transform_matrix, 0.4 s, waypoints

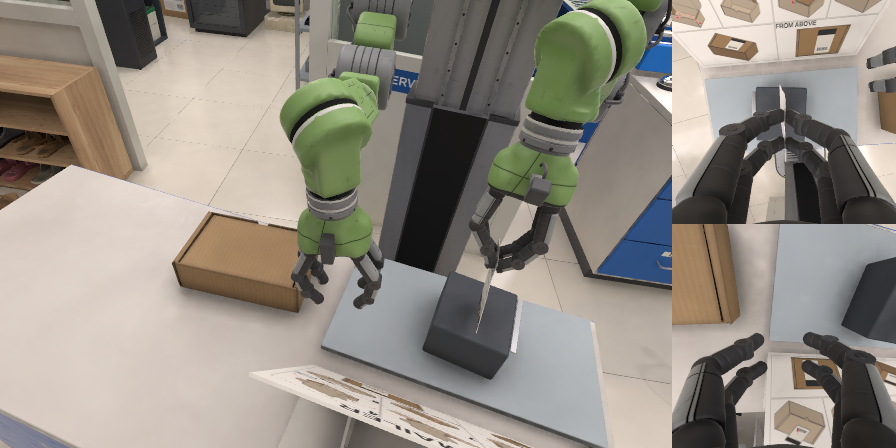R 552 -99 124, 1 14 -99, -15 98 13, 43, tips 19 -29 147, 18 30 147, -18 29 146, -18 -29 146. L 482 92 205, 24 -1 -97, -11 -99 -2, 0, tips 18 6 146, 18 -6 146, -18 -4 146, -18 7 146. Base. Camera 890 -14 573, -70 -21 -68, -33 94 6
right matrix: -0.988 -0.153 0.005 0.552 -0.151 0.979 0.136 -0.099 -0.026 0.133 -0.991 0.124; gripper: 0.043; thumb: 0.019 -0.029 0.147; index: 0.018 0.030 0.147; middle: -0.018 0.029 0.146; ring: -0.018 -0.029 0.146
left matrix: 0.965 -0.107 0.238 0.482 -0.109 -0.994 -0.007 0.092 0.238 -0.019 -0.971 0.205; gripper: 0.000; thumb: 0.018 0.006 0.146; index: 0.018 -0.006 0.146; middle: -0.018 -0.004 0.146; ring: -0.018 0.007 0.146
base: 0.000 0.000 0.000

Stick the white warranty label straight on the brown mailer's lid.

right matrix: -0.988 -0.153 0.005 0.552 -0.151 0.978 0.142 -0.104 -0.026 0.139 -0.990 0.123; thumb: 0.019 -0.030 0.147; middle: -0.018 0.029 0.147
left matrix: 0.965 -0.108 0.238 0.482 -0.110 -0.994 -0.001 0.087 0.237 -0.025 -0.971 0.205; thumb: 0.018 -0.004 0.141; index: 0.018 0.010 0.138; middle: -0.018 0.013 0.138; ring: -0.018 -0.008 0.138
base: -0.001 -0.081 0.000
